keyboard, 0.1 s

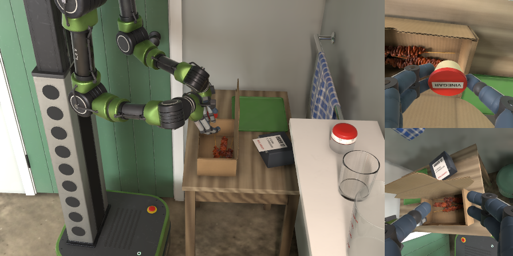R 73 1039 1381, 59 72 37, -4 48 -88, 50, tips 0 -34 146, 12 33 147, -12 33 147. L 74 1228 1661, 25 97 0, 4 -1 100, 41, tips 0 29 145, 12 -28 146, -12 -29 147. Base. Camera 1357, 0 61 79, 100 0 0

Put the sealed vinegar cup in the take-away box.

L> a3 f21 s22 j2 x15
